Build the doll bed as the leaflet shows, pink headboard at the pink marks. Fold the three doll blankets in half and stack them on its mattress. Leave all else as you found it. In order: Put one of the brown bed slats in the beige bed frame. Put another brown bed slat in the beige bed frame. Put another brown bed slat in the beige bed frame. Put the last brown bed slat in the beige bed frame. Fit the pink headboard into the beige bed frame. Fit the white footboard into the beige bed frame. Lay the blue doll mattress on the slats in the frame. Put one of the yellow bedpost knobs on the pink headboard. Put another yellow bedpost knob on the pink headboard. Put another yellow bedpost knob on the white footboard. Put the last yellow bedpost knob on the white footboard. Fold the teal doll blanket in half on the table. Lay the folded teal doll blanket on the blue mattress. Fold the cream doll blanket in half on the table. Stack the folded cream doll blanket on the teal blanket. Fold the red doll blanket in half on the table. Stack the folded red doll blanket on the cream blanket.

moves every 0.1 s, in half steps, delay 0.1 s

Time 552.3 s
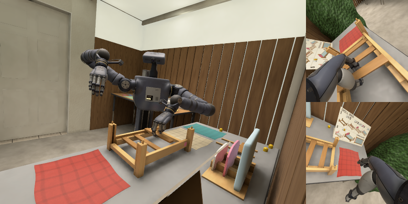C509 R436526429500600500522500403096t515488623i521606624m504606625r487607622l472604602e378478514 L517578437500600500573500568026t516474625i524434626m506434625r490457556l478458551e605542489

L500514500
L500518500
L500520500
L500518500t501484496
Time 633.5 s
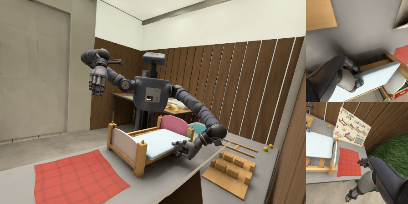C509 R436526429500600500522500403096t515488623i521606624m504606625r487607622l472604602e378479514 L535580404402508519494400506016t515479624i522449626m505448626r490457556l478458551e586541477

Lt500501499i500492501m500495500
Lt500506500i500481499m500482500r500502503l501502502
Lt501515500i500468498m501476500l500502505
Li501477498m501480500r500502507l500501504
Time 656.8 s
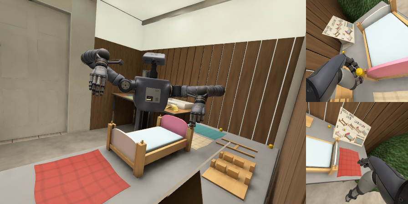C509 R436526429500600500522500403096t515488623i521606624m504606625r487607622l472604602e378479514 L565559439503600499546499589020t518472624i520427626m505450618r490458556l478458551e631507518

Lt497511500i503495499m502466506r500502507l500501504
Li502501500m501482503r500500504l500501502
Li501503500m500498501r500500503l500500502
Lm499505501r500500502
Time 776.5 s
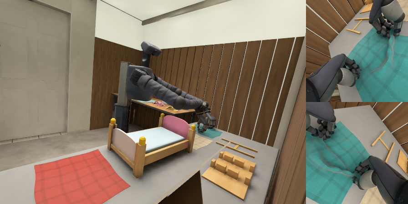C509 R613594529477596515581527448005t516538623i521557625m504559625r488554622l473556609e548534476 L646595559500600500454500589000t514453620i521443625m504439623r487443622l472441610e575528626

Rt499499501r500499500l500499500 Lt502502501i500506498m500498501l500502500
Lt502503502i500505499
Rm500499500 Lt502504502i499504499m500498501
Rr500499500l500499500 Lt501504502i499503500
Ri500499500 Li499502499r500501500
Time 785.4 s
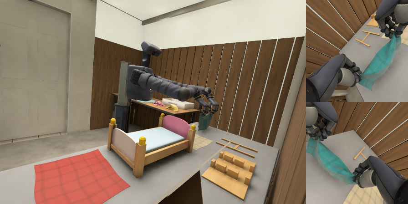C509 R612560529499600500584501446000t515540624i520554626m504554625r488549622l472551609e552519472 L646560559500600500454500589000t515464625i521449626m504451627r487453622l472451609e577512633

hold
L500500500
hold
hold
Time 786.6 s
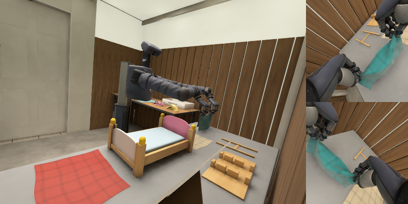C509 R612560529499600500584501446000t515540624i520554626m504554625r488549622l472551609e552519472 L646560559500600500454500589000t515464625i521449626m504451627r487453622l472451609e577512633

hold
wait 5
R500498500 L500498500
R500486500 L500486500
R498472500 L498472502
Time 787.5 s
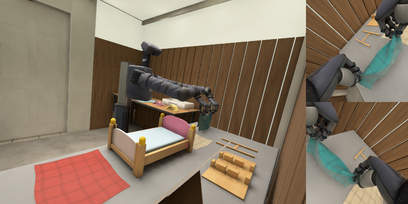C509 R612560529499600500584501446000t515540624i520554626m504554625r488549622l472551609e552518472 L646560559500600500454500589000t515464625i521449626m504451627r487453622l472451609e577511633

R496454502 L496454504
R494440505e506454495 L494440503
R488428499500498498500e504428485 L486426500500498500500
R483422488500494498500e499416472 L475422495500494500500
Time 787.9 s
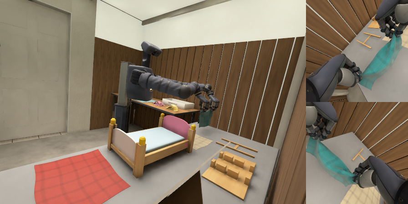C509 R612549529500600500584500446000t515540624i520554626m504554625r488549622l472551609e553509471 L645549560500600500454500589000t515464625i521449626m504451627r487453622l472451609e577506635

R469428471500488500500e485416455 L456430485502488500500e494460521
R457440457500484502500e473436439 L437442477502484502500e489458525
R450456447500480502500 L426456468500480502500
R447468444500478502500 L421468465500478500500
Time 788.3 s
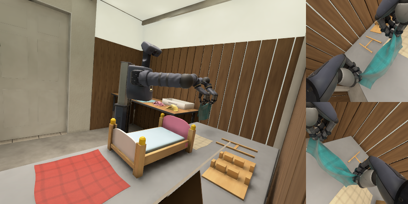C509 R604534523500600500589500454000t515540624i520554626m504554625r488549622l472551609e547496458 L634534557500600500445500584000t515464625i521449626m504451627r487453622l472451609e575498640

R449474441500476500500 L419474463500478500500
R449476439500476500500 L417476463500476502500
R447478440500476502500 L415478461500476502500
R447478442500476502500 L413478460500476500500e504466481
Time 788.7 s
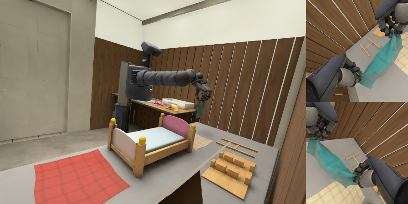C509 R593529510500600500596500471000t515540624i520554626m504554625r488549622l472551609e535496441 L617529548500600500431500573000t515464625i521449626m504451627r487453622l472451609e574493641

R447478444500476500500 L415478459500476500500
R447478444500476500500 L415478457500476502500
R449480443500478502500 L415478457500476502500
R449478443500478502500 L414478455500478502500
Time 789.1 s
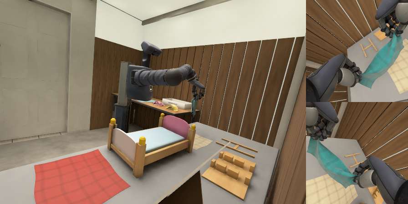C509 R581524497501600500599500489000t515540624i520554626m504554625r488549622l472551609e519496427 L598524539500600500419500559000t515464625i521449626m504451627r487453622l472451609e576485633

R449478445500476502500 L412478456500478500500e509456435
R450478447500476500500 L412478456500476500500e503448425
R450478447500476500500 L412478456500476502500
R450480449500478500500 L414480455500476502500
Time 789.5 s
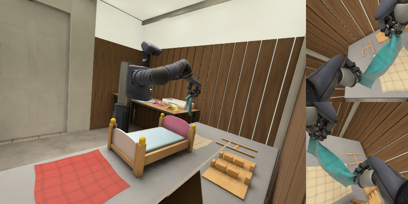C509 R570519485500600500600500507000t515540624i520554626m504554625r488549622l472551609e500497418 L579519530500600500410500544000t515464625i521449626m504451627r487453622l472451609e577475617

R457482457500480502500 L427482460500480500500
R466486466500484502500 L440484467500484500500
R479488476500488500500 L459490479500488502500e484468451
R486492485500492500500 L474494487500492502500e485470472
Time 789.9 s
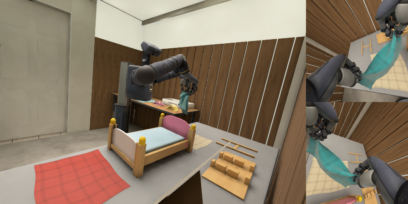C509 R561516476500600500598500520000t515540624i520554626m504554625r488549622l472551609e487498415 L563516521500600500405500531000t514464625i521449626m504451627r487453622l472451609e575468602

R493496493
L498498498500500500500
L500500500
hold
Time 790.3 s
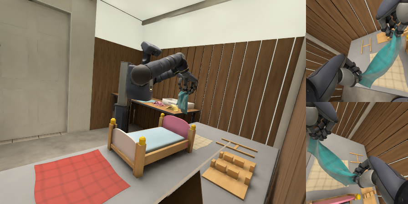C509 R560515475500600500597500523000t515540624i520554626m504554625r488549622l472551609e485498415 L561515520500600500404500529000t514464625i521449626m504451627r487453622l472451609e573466600

hold
hold
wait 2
B500500497
B500500490
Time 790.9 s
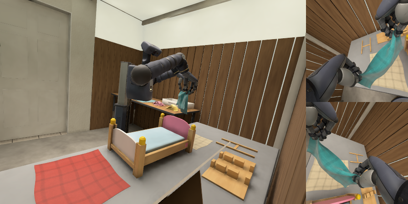C509 R560515475500600500597500523000t515540624i520554626m504554625r488549622l472551609e485498415 L561515520500600500404500529000t514464625i521449626m504451627r487453622l472451609e574466600

B501500478
R498500498 B501500467
B501500456
B502500447
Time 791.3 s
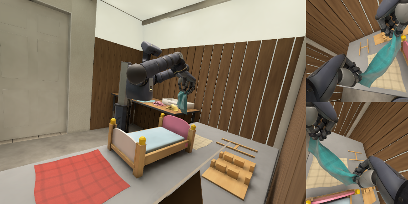C509 R554515468500600500599500515000t515540624i520554626m504554625r488549622l472551609e472498414 L559515514500600500407500536000t515464625i521449626m504451627r487453622l472451609e578466590

R498500498 L498500498 B502500439
B502500433
B502500428
B503500424
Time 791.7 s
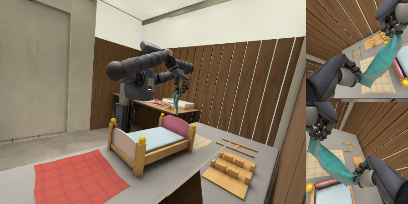C509 R537515453500600500600500496000t515540624i520554626m504554625r488549622l472551609e445498416 L550515497500600500415500553000t515464625i521449626m504451627r487453622l472451609e583466567

R498500500 B503500422
B502500422
B502500424
L498498500 B502500427
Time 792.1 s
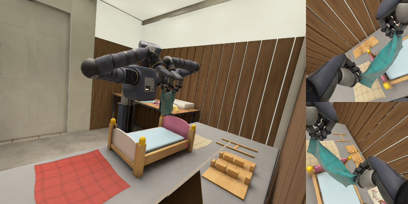C509 R512515440500600500596500473000t515540624i520554626m504554625r488549622l472551609e413498426 L535515479500600500430500571000t515464625i521449626m504451627r487453622l472451609e584466540

B502500431
B502500438
L502500502 B502500446
B502500455
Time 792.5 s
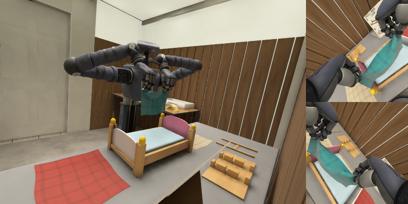C509 R488515434500600500589500454000t515540624i520554626m504554625r488549622l472551609e390498438 L519515467500600500446500584000t515464625i521449626m504451627r487453622l472451609e580466518

R502498502 B501500465
L502500502 B501500476
B501500488
R504500500
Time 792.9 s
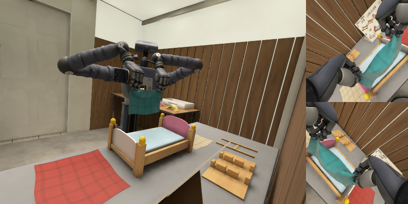C509 R477515433501600500584500446000t515540624i520554626m504554625r488549622l472551609e382498445 L511515463500600500454500589000t515464625i521449626m504451627r487453622l472451609e577466510

hold
hold
hold
hold
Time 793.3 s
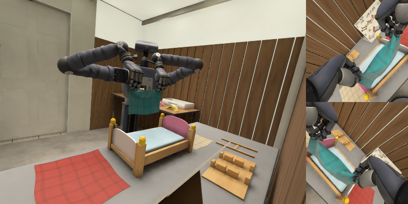C509 R478515433500600500584500446000t515540624i520554626m504554625r488549622l472551609e382498444 L511515463500600500454500589000t515464625i521449626m504451627r487453622l472451609e577466510

hold
hold
hold
hold
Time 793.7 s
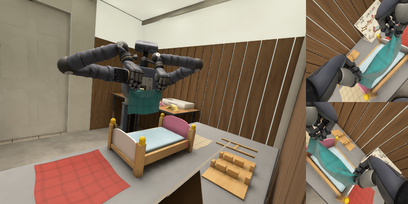C509 R478515432500600500584500446000t515540624i520554626m504554625r488549622l472551609e383498444 L511515463500600500454500589000t515464625i521449626m504451627r487453622l472451609e577466510

hold
hold
hold
hold
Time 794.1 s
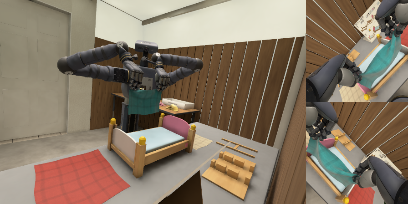C509 R478515432500600500584500446000t515540624i520554626m504554625r488549622l472551609e383498444 L511515463500600500454500589000t515464625i521449626m504451627r487453622l472451609e577466510

hold
hold
hold
hold
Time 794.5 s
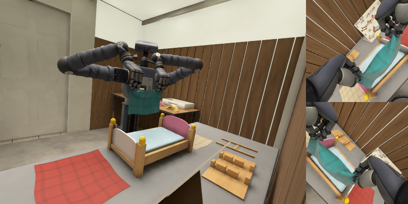C509 R478515433500600500584500446000t515540624i520554626m504554625r488549622l472551609e383498444 L511515463500600500454500589000t515464625i521449626m504451627r487453622l472451609e577466510

hold
hold
hold
hold
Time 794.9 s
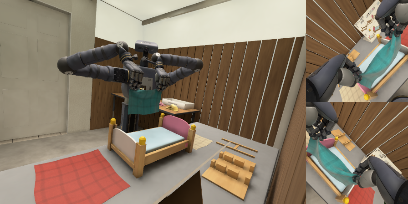C509 R478515433500600500584500446000t515540624i520554626m504554625r488549622l472551609e383498444 L511515463500600500454500589000t515464625i521449626m504451627r487453622l472451609e577466510

hold
hold
R500508500 L500508500
R500518500 L500518500
R498528500 L500528500
